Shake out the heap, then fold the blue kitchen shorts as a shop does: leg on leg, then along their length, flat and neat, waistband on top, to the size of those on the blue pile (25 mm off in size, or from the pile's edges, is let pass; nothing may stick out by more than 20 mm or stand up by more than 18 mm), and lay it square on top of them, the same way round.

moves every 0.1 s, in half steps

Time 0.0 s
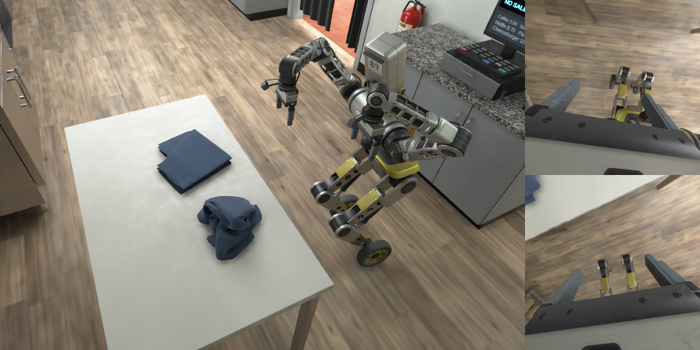C546 R530724552500600500468500595110e566682614 L595711490500600500468500595110e659683471

hold
B502500503
B506500513
B513500525
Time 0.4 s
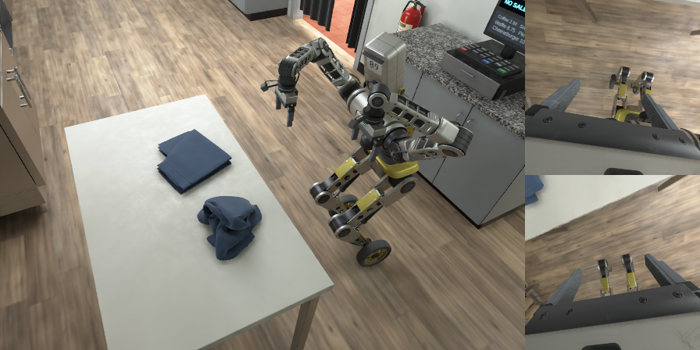C546 R529724549500600500465500594110e564682612 L596710488500600500465500594110e659683471

B519501537
B525501548
R500500497 L501500499 B529501558
L501500499 B533502565
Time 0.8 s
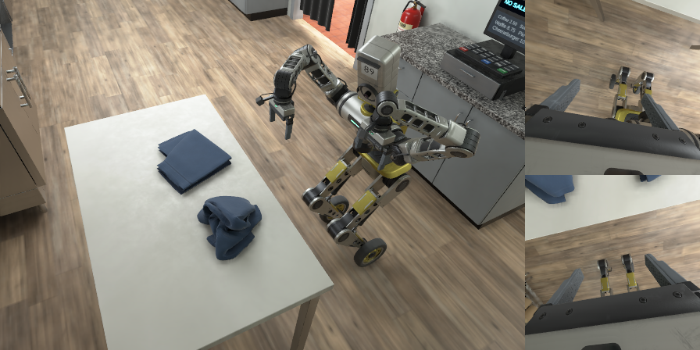C546 R525724530500600500453500588110e550682597 L599710479500600500453500588110e665683470

B535503570
R500500497 B537503574
R501500499 B538502575
B537502574
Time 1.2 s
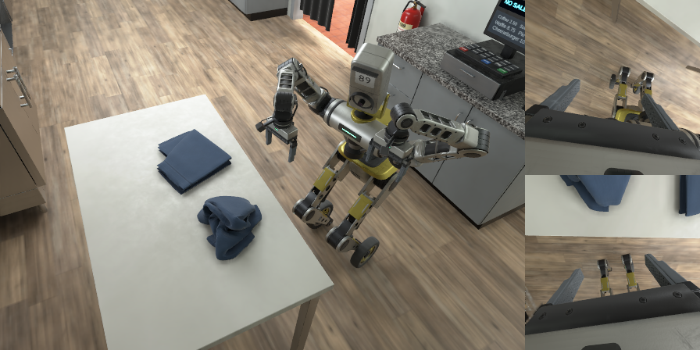C546 R524724498500600500435500576110e534682568 L608711464500600500435500576110e674684470

B535503571
B533503566
B529502558
B525501549
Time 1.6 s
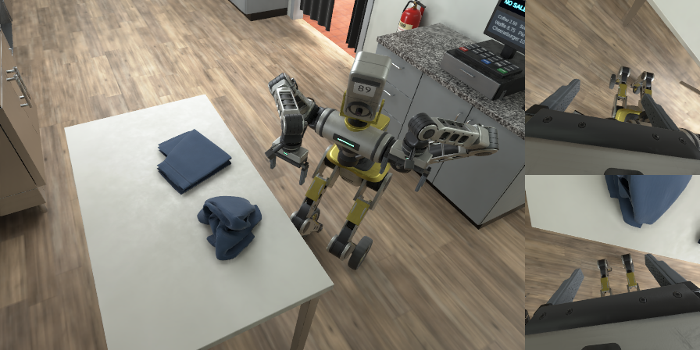C546 R530724466500600500419500559110e525682539 L619711452500600500420500559110e682684472

B519500539
R499500501 B513500527
B507500515
L499500501 B504500502
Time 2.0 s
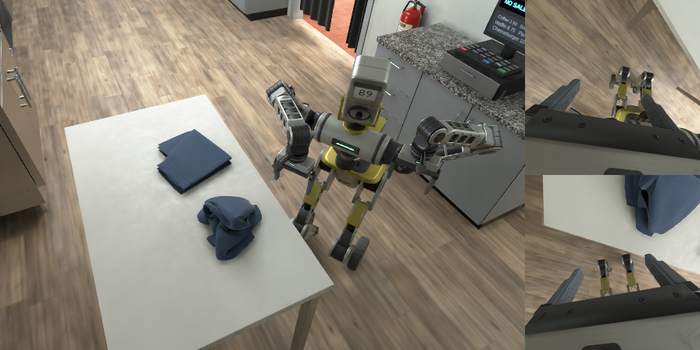C546 R534724456500600500415500553110e523682527 L624711448500600500415500553110e685684474

R499500501 B508500488
B517500473
R496502499 B527499459
L496500496 B535498448
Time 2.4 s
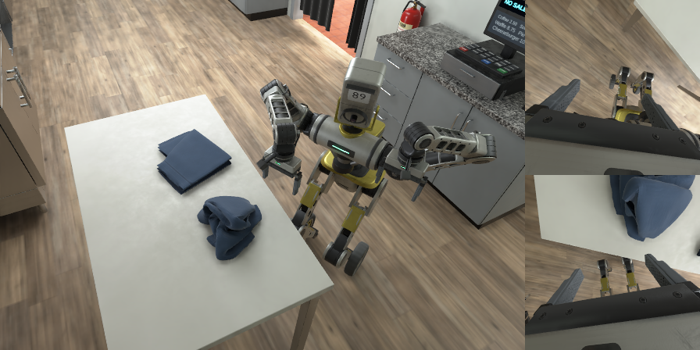C546 R520724457500600500421500561110e517682528 L609711440500600500421500561110e675683463

L496500499 B540498439
R499500501 B544497432
B547497429
B547497429
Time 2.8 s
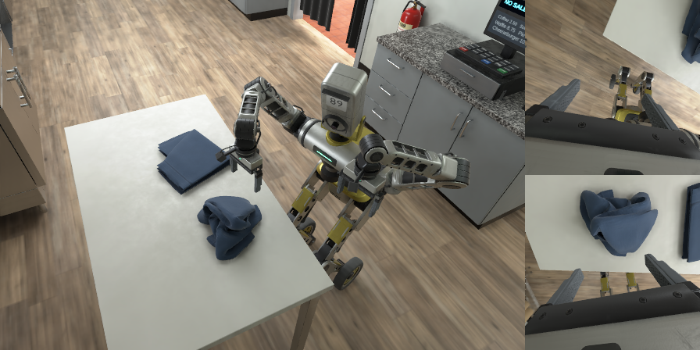C546 R491724462500600500435500576110e503682531 L574711426500600500436500576110e645683435

B544497432
B540497438
B535498447
B527499458
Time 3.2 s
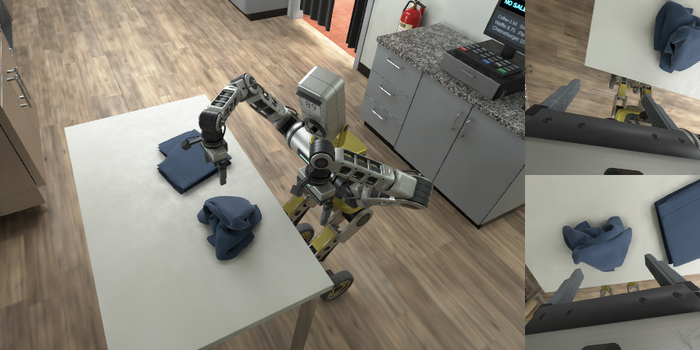C546 R466724470500600500450500587110e491682537 L541711421500600500450500587110e611683416

B518500471
R503498500 B509500485
R503500497
L503500500
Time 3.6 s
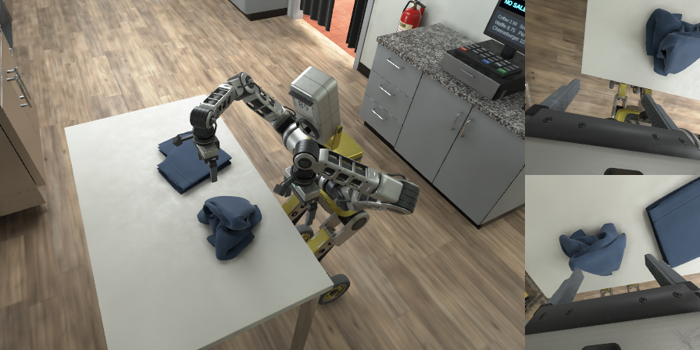C546 R462724473500600500454500589110e487682539 L535711420500600500454500589110e601683411

L503500500
hold
hold
hold
R501500504499504499500
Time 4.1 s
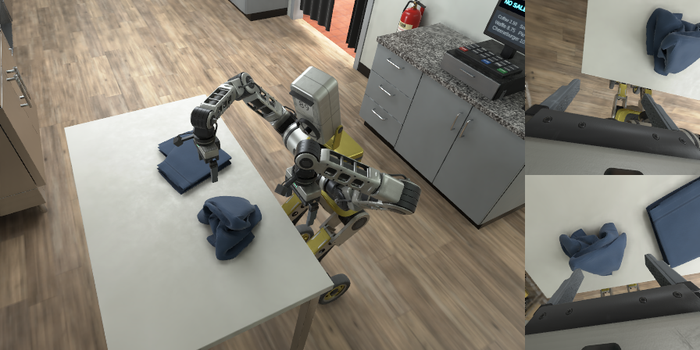C546 R462724473500600500454500589110e488682539 L535711420500600500454500589110e601683411

R503500511499508496500
R503500520497512494500
R504502527496518493500
R505502534494524489500
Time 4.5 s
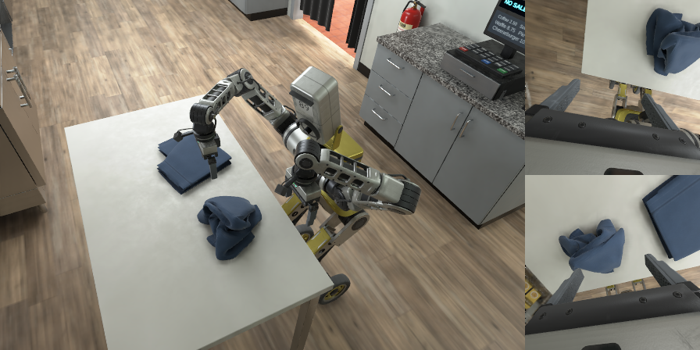C546 R463724478505600497465505593110e486682544 L535711420500600500454500589110e601683411

R508500540493528487500
R508500543493530487500
R508502545493530487500
R508502545493530484500
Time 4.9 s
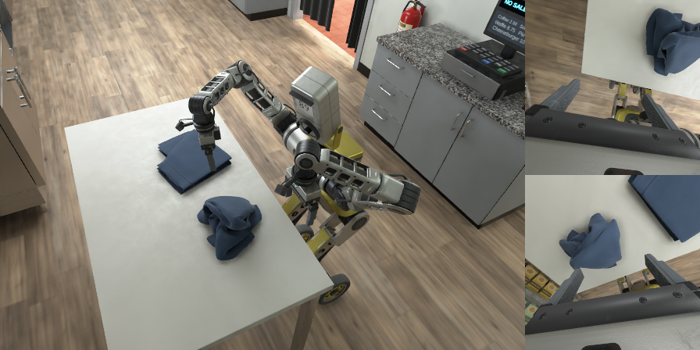C546 R464725487513599489488513598110e485681557 L535711420500600500454500589110e601683411

R507500544493530484500e489514564
R507500544492530486500e484522566
R507500544493530487500e487524566
R507500544495532486500e495522564
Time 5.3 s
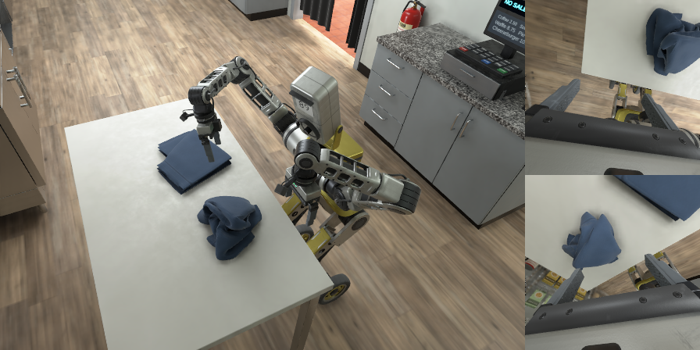C546 R466725496520596481510518598110e482685572 L535711420500600500454500589110e601683411

R507500544493532484500e496526565
R507500544492530486500e496532565
R507500544492530486500e502530562
R507500544495530486500e504534561
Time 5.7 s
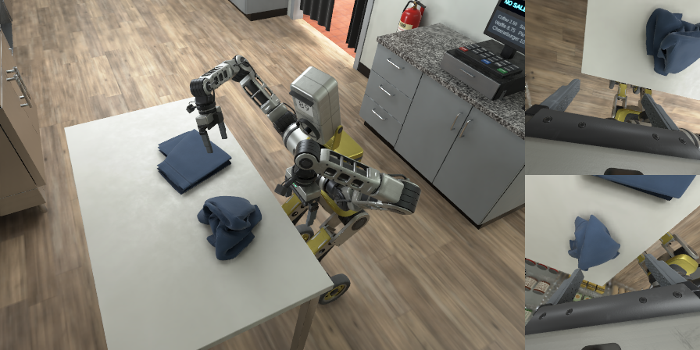C546 R467725507525592468538521590110e482691586 L535711420500600500454500589110e601684411

R505500542495530486500e502540559
R504500544493530484500e502546559
R504500544492532486500e505548557
R504500544493532487500e511546554
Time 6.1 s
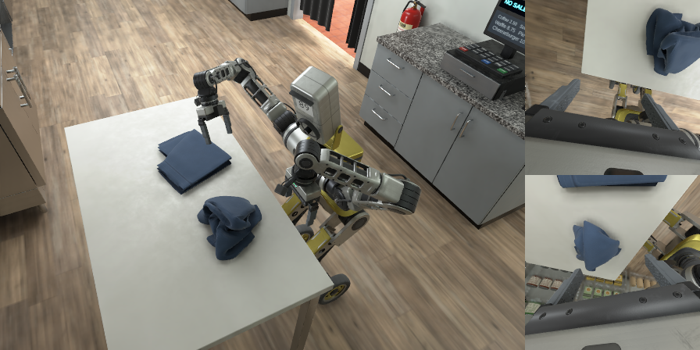C546 R468725515525587458558521579110e483701600 L535711420500600500454500589110e601683411

R505500542495530486500e514548551
R505500542493530484500e515550547
R504500544492530486500e519550545
R504498544493530487500e521546541
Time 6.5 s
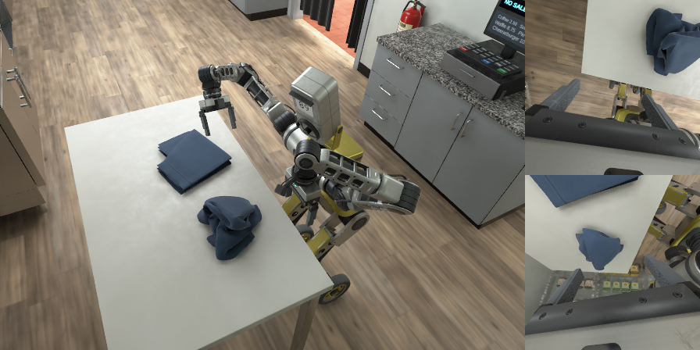C546 R469725526523581446579517559110e487712611 L535711420500600500454500589110e601684411

R504500541496528487500e518548536
R502500534494524489500e512548527
R500500528496520490500e512536521
R501500521497514494500
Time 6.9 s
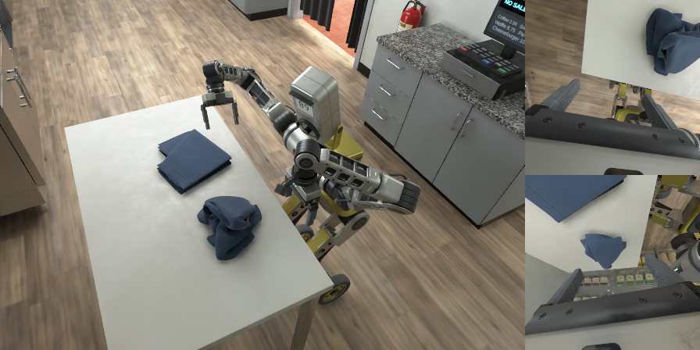C546 R470725533519577440589512544110e490722617 L535711420500600500454500589110e601683411

R501500513499508496500
R500500506
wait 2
R500500500
L501500499
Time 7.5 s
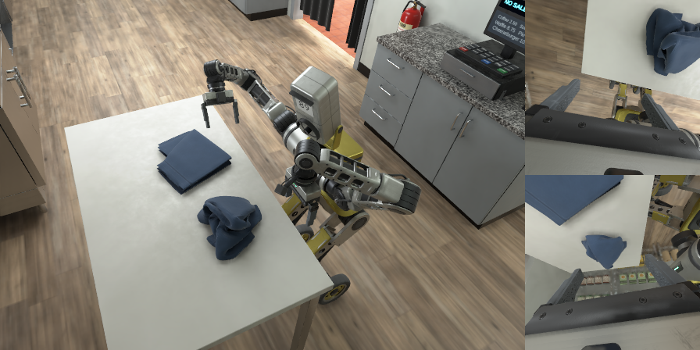C546 R470725535519577439590511541110e491724618 L535711420500600500454500589110e601683411

L501500496500498503500
L504498490501496504500
L507496487503494506500
L510496482503490509500e521510499
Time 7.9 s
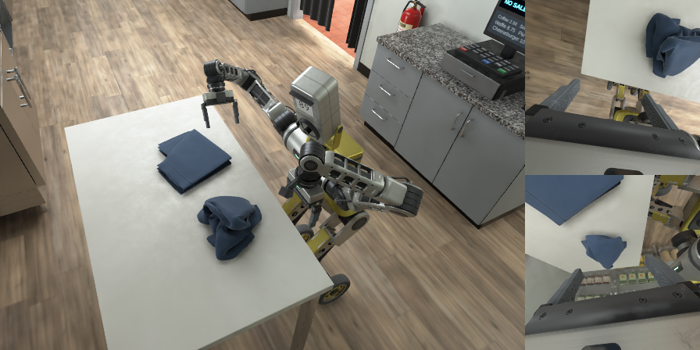C546 R470725535519577439590511542110e491724618 L536710418496600501451497587110e603685410

L512498478501488510500e528512500
L513498473503488511500e530516496
L514498469505488514500e534522492
L517498466505486517500e537528492
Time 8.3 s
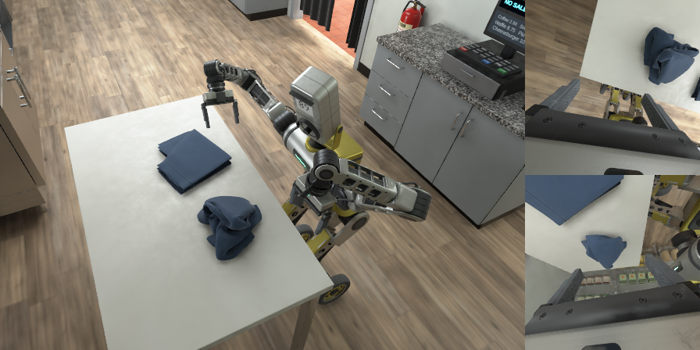C546 R470725535519577439590511542110e491724618 L539710412486599504443489582110e610688410

L519500465505484517500e538532491
L519502462507482518500e537536489
L519506459508482520500e537542486
L517510461511484520500e536548485
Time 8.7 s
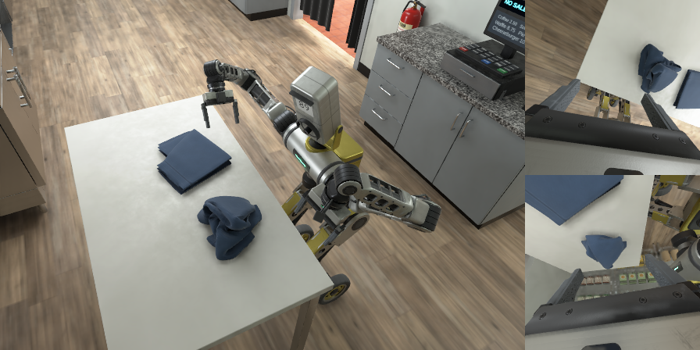C546 R470725535519577439590511542110e491724618 L544710403471595507435475572110e618697407

L515514461512486521500e531554483
L510516459512486521500e527558482
L505518462512486521500e521560482
L498522466515488521500e514562480
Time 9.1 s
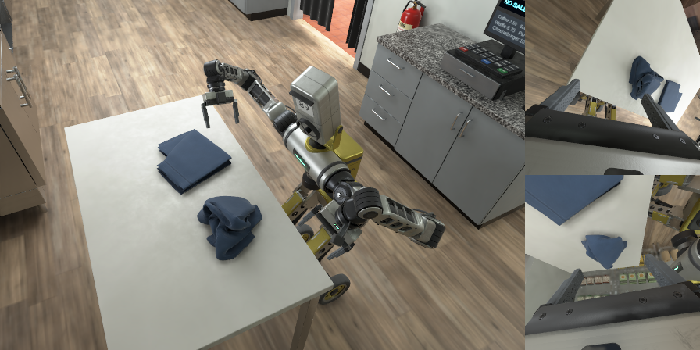C546 R470725535519577439590511542110e491724618 L545714395454588513434457562110e624710403

L490524470515492521500e506566477
L483526474515494521500e497570475
L473524481517496520500
L463522488517498517500
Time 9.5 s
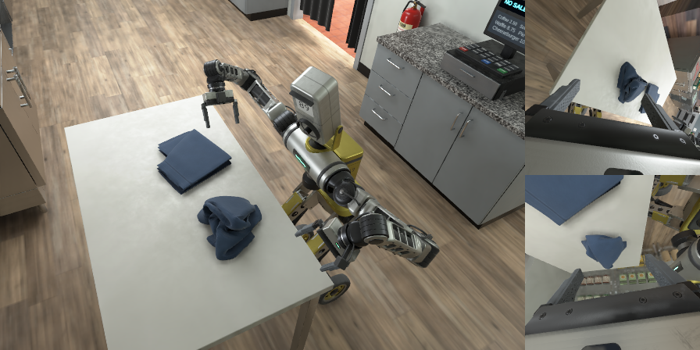C546 R470725535519577439590511542110e491724618 L541720390440577521440439552110e623725397

L453520495514502514500e466554471
L448516504513506513500e455550471
Re501500499 L439510512511508511500e448542473
L432504522508510511500e441534474
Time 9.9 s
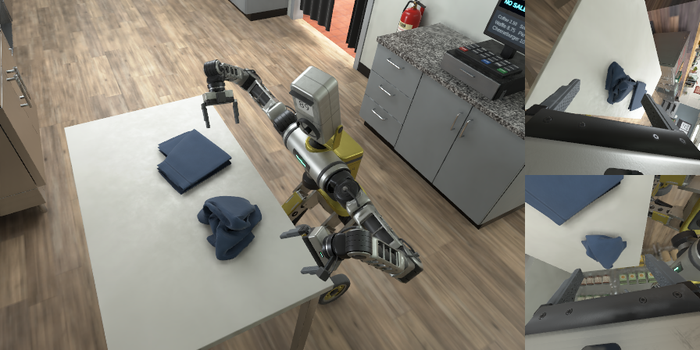C546 R470725535519577439590511542110e491724618 L530723391435570530448430549110e614736391

Re501498499 L428494532504512510500e432520477
L425490540501514507500e427508477
L422482551500514506500e421498479
Re500500500 L422480560496516504500e421484488
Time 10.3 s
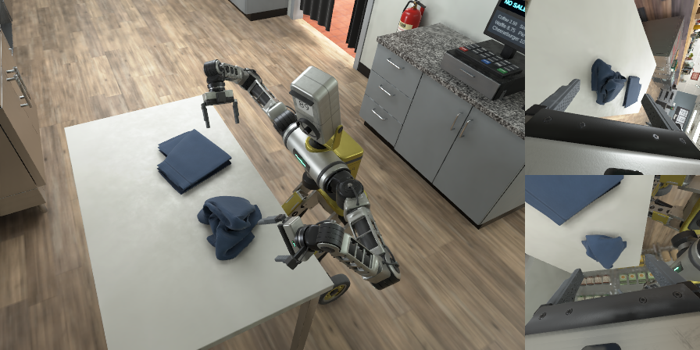C546 R470724535519577439590511542110e491723618 L513721400435565538457426552110e597738386

L423478570493516501500e418472493
L421480580490518498500e415462499
L423492587489522491500e416450506
L427508585490522484500e414448515
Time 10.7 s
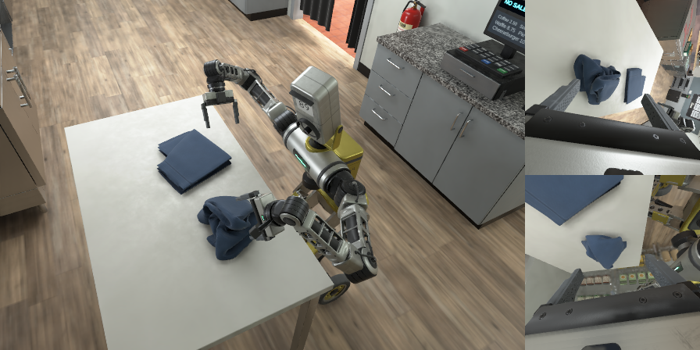C546 R470725535519577439590511542110e492723618 L494717419445571543464433565110e578730386

L434522581492520480500e418448522
L441536574490518476500e426450527
L448544567490516473500e433450532
L456550557490514473500e436456535
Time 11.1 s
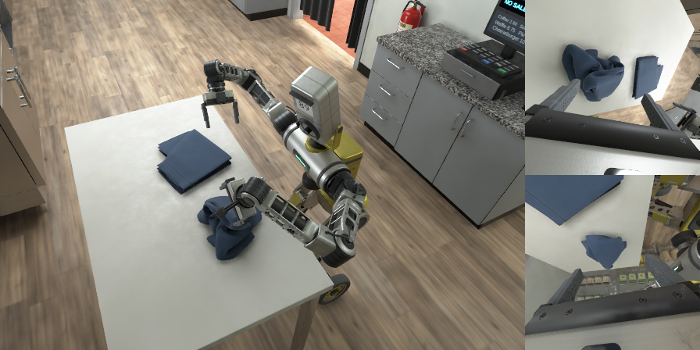C546 R470725535519577439590511542110e491723618 L481726435466583544461445574110e561718392

L461550549490512473500e440460539
L467548541488508476500e449456542
L470544532485504479500e454458545
L476540524483502480500e457462545
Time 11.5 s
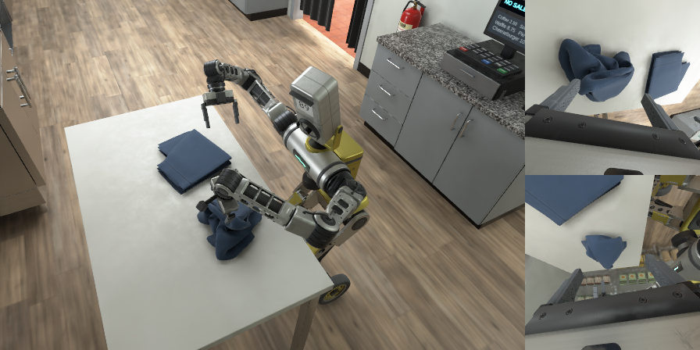C546 R470725535519577439590511542110e491723618 L474736444485592536457461581110e549709401

L479536515482500481500e463464545
L480530508482498484500e470464546
L480524503482498487500e473468546
L482520498482496490500e477472542
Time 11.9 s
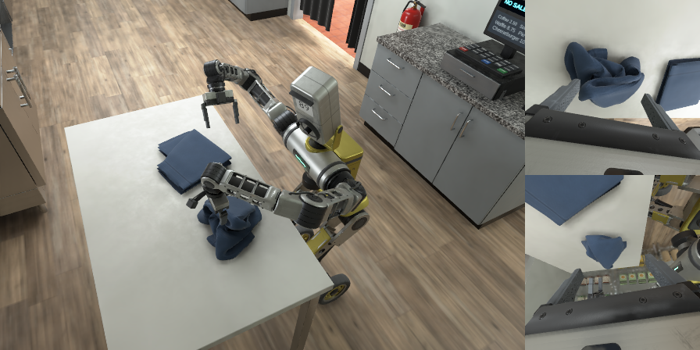C546 R470725535519577439590511542110e491723618 L470742445496597523452478585110e541701412

L486514494482496493500e483474539
L487510493483496494500e487476538
L487506490484496496500e488478537
L487502490486496497500e490482532
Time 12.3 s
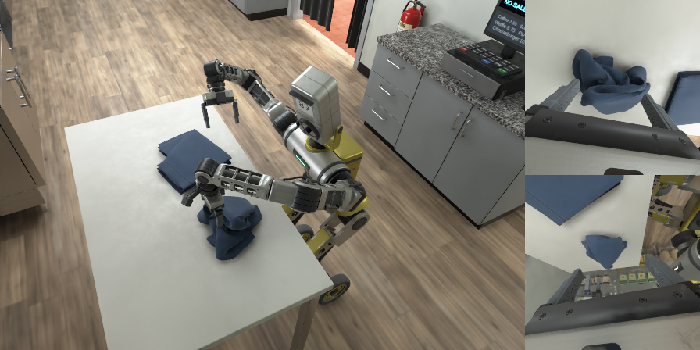C546 R470725535519577439590511542110e491723618 L467744443499599510449491585110e538696420

L490500490487496498500e491484528
L494498491487496498500e494488523
L496498493490496498500e496490518
L494498494494498500500e496492516
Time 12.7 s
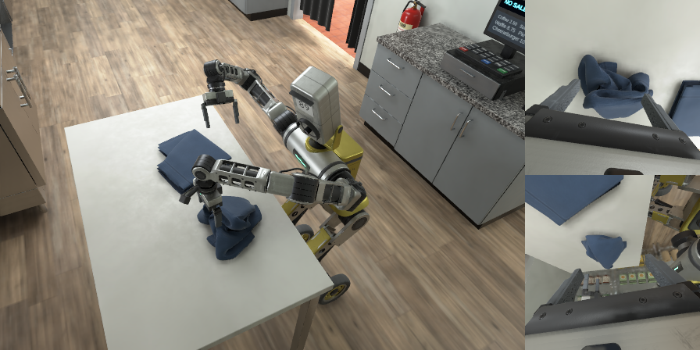C546 R470725535519577439590511542110e492723618 L465744441500600502446498584110e536693426

L496498496496498501500
hold
L499500499497500500500
hold
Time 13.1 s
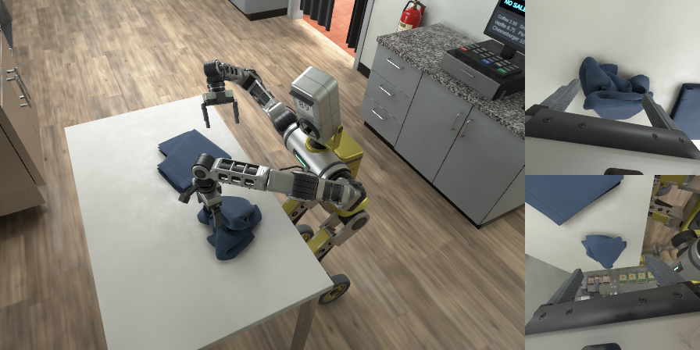C546 R470725535519577439590511542110e492723618 L465744441500600500446500584110e536692427

hold
hold
L500510500500500500460
L500522500501500499460
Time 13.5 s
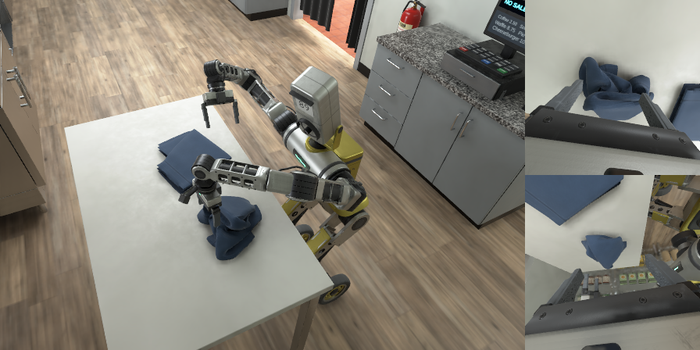C546 R470725535519577439590511542110e492723618 L465745441500600500446500584101e536693427

L499536499501498499460
L497546497500498500481
L499556499500498500500
L499562499e496514490
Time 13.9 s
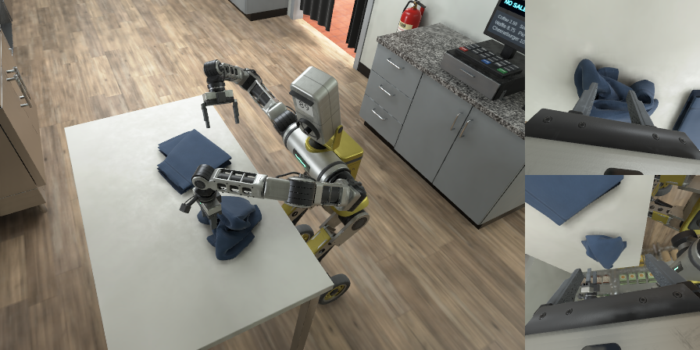C546 R470725535519577439590511542110e492723618 L464755441500600500445500583052e534696424

L499566499500498500500
L500566500
L501566499500498500500e492534477
L501564499
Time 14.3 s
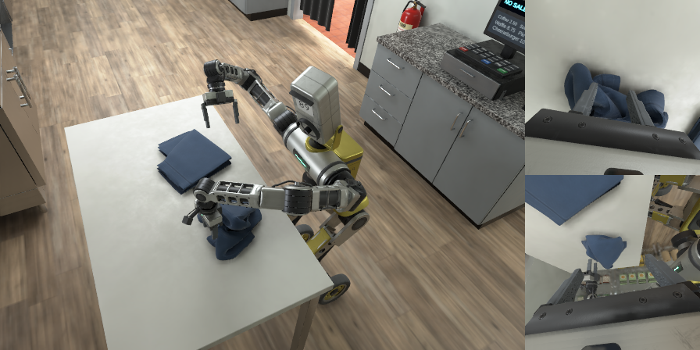C546 R470725535519577439590511541110e492723618 L464771440501600500443500582052e532701421

L503558500501498501500
L504550504
L503538503500500500500
L501526501
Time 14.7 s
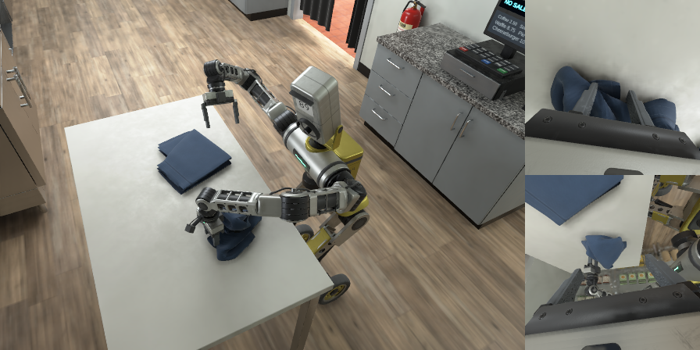C546 R470725535519577439590511542110e492723618 L465780441500600500443500582052e531706419

L503514500
L501512499
hold
hold
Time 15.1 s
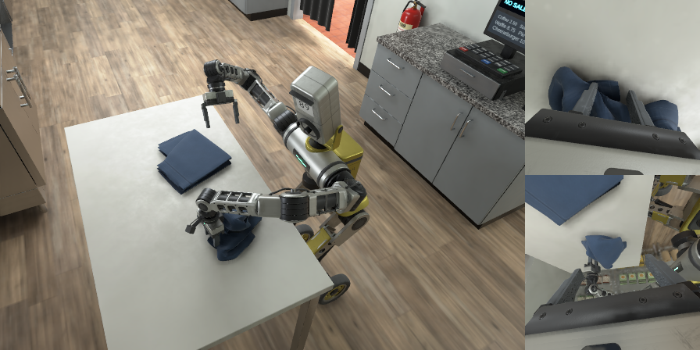C546 R470725535519577439590511542110e492723618 L465781441500600500443500582052e531706419

hold
hold
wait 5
L500508500
L500512500
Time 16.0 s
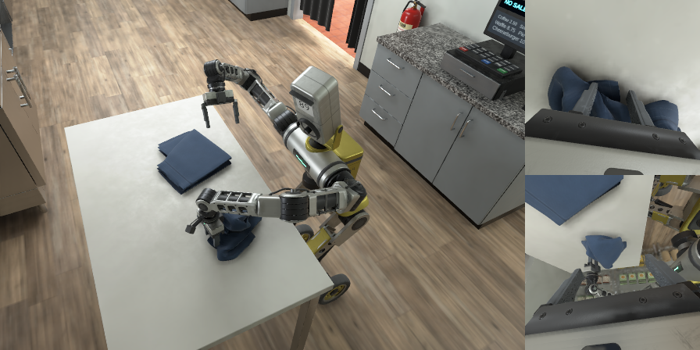C546 R470725535519577439590511542110e492723618 L465782441500600500443500582052e531706419

L501516499
L501518499
hold
hold
L499506499501502501490
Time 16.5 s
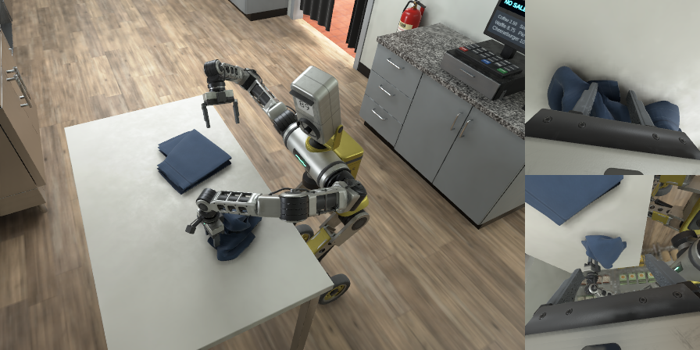C546 R470725535519577439590511542110e492723618 L465782441501600499443501582052e530707419

L499496499501506501500
L496492499503510500500
L494488500504510501500
L496490501501510501500
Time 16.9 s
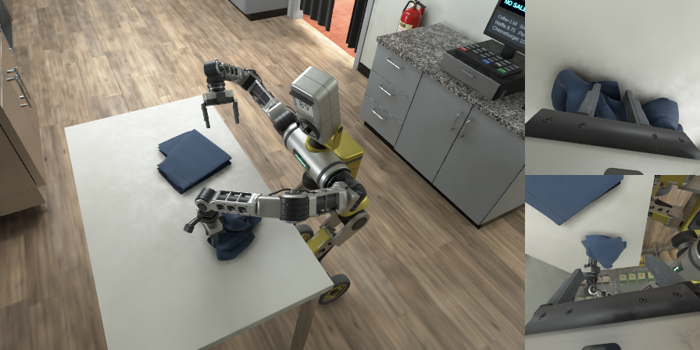C546 R470725535519577439590511542110e491723618 L465780441501600501448500585042e531707419

L497494503500510503500
L497506503
L497514503500502500500
hold
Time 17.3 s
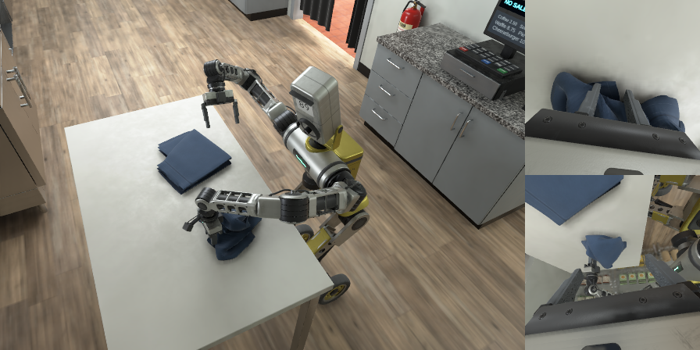C546 R470725535519577439590511542110e491723618 L464781442500600501452499588042e530707419

L499504501
hold
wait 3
L500504500
L500508500
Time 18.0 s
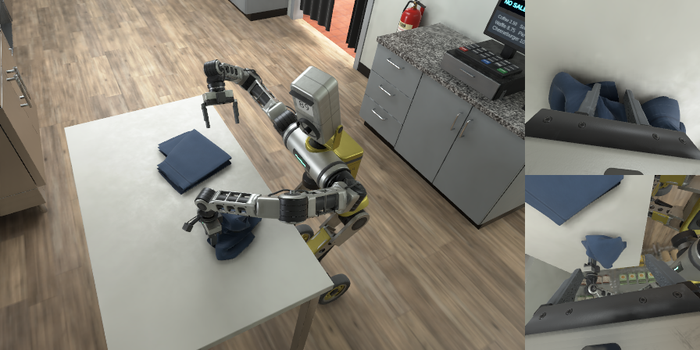C546 R470725535519577439590511542110e492723618 L464782442500600501452499588042e530708419

L501510501
L501510501
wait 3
L500510500
L500512500
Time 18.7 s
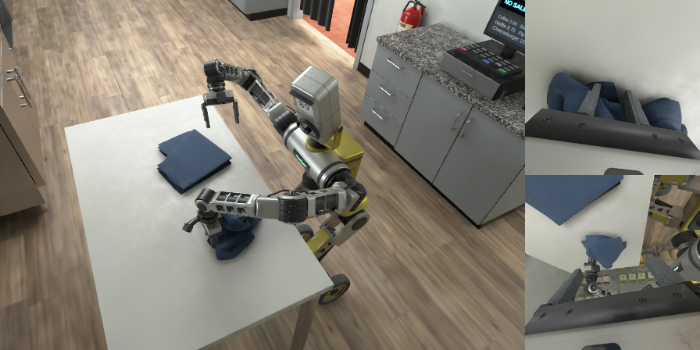C546 R470725535519577439590511542110e492723618 L464783442500600500452500588042e530708419

hold
hold
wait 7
L501512501501500499497
hold
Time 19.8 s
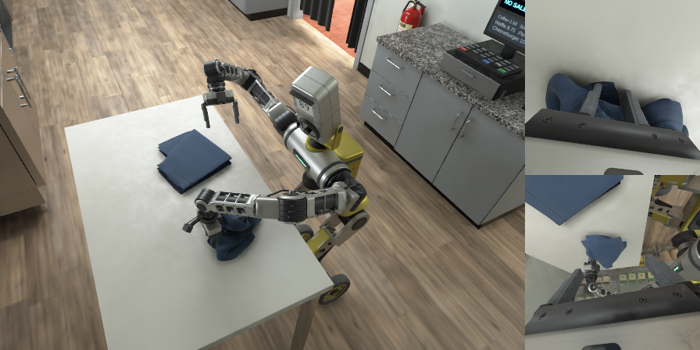C546 R470725535519577439590511542110e492723618 L464783442500600500452500588039e529708420

L500508500501500501497
hold
L500508500500500500497
hold
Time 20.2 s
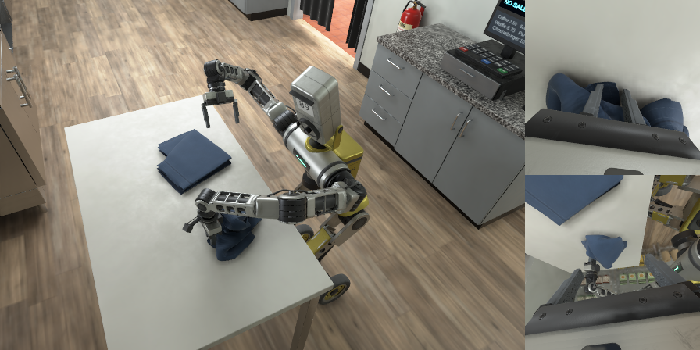C546 R470725535519577439590511542110e492723618 L464783442500600499452501588034e529708420

L501508501503500500497
hold
L500508503501500499497
hold
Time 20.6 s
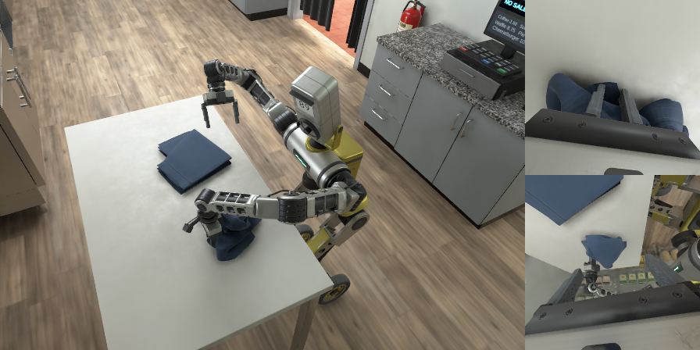C546 R470725535519577439590511542110e491723618 L464783442501600500452501587028e529708419

hold
L500508500501500501500
hold
hold
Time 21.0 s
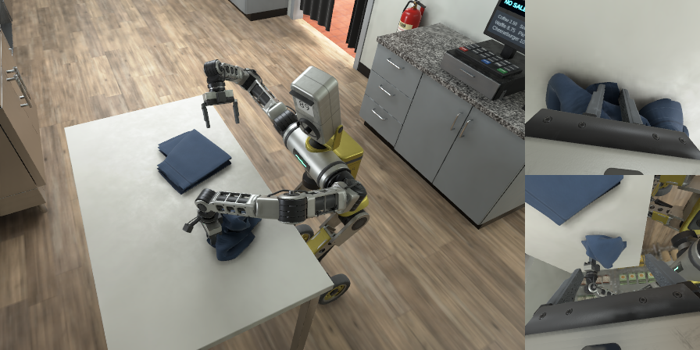C546 R470725535519577439590511542110e492723618 L464783442500600500451500587028e530708419

L500508500501500499497
L500508500501500499508e499498504
L500508503501502501497
hold
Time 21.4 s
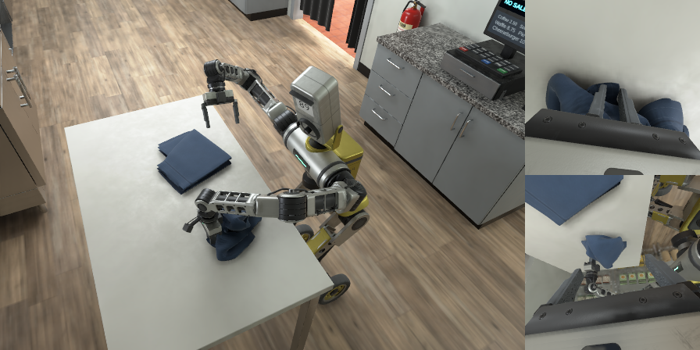C546 R470725535519577439590511542110e492723618 L464783442500600500452500588023e529708420

L500508500501500499497
hold
L499508501501500501497
L499508501501500501500
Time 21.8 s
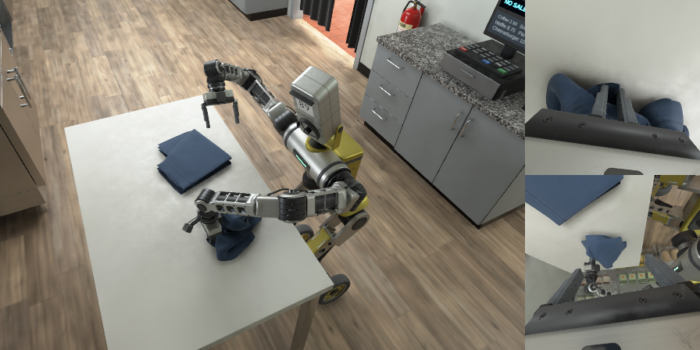C546 R470725535519577439590511542110e491723618 L464783442500600500452500588017e529708420

L500508500500500500497
hold
L500508503503500500497
hold
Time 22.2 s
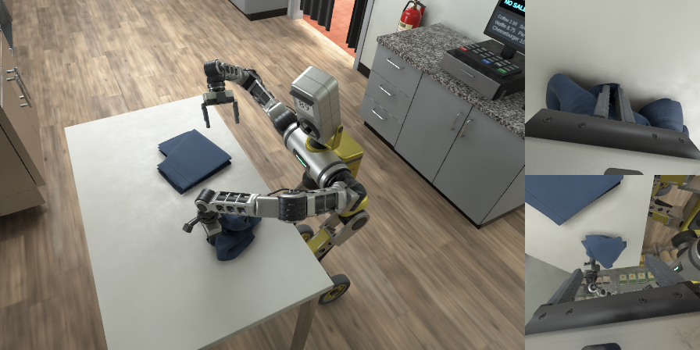C546 R470725535519577439590511542110e492723618 L464783442500600500452500588012e529708420

hold
L500508500500500500500
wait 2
L500508500500500500503
hold
L500508500500500500497
